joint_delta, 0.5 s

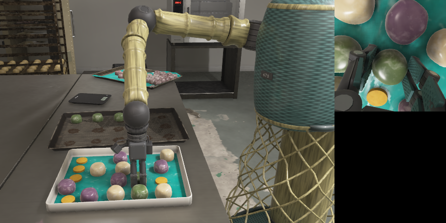R joints 101 18 54 94 99 57 -90, 742 14 28, 0 0 -100, -34 -94 0, 55. Torso joints 689. Base. Camera 1046 842 614, -41 -83 -37, -90 44 1

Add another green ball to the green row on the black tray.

R510504504507506508499494 B500500500
